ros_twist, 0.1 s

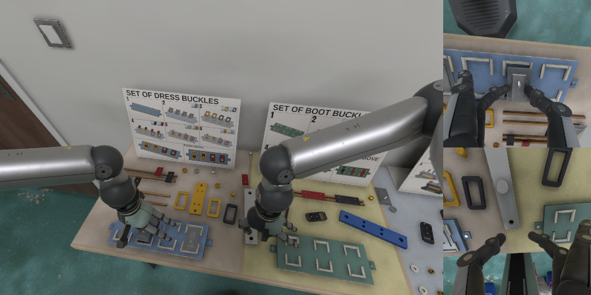R 350 -125 80, 1 1 -100, -21 -98 -1, 38, tips 0 -29 145, 23 101 130, 0 27 147, -23 103 129. L 397 225 49, 1 1 -100, 20 98 1, 23, tips 0 21 145, 23 -84 143, 0 -20 147, -23 -84 143. Base. Head -3 49. Camera 134 -2 716, 66 -4 -75, -5 -100 0

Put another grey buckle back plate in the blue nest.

right_twist: {linear: {x: 0.052, y: -0.275, z: -0.004}, angular: {x: 0.00, y: 0.00, z: 0.00}}
right_gripper: {position: 0.038}
right_thumb: {thumb_x: 0.000, thumb_y: 0.000, thumb_z: 0.000}
right_index: {index_x: 0.000, index_y: 0.000, index_z: 0.000}
right_middle: {middle_x: 0.000, middle_y: 0.000, middle_z: 0.000}
right_ring: {ring_x: 0.000, ring_y: 0.000, ring_z: 0.000}
left_twist: {linear: {x: -0.001, y: -0.003, z: 0.002}, angular: {x: 0.00, y: 0.00, z: 0.00}}
left_gripper: {position: 0.008}
left_thumb: {thumb_x: 0.000, thumb_y: 0.000, thumb_z: 0.000}
left_index: {index_x: 0.000, index_y: 0.000, index_z: 0.000}
left_middle: {middle_x: 0.000, middle_y: 0.000, middle_z: 0.000}
left_ring: {ring_x: 0.000, ring_y: 0.000, ring_z: 0.000}
cmd_vel: {linear: {x: 0.000, y: 0.000}, angular: {z: 0.00}}
head: {pan: 0.00, tilt: 0.00}
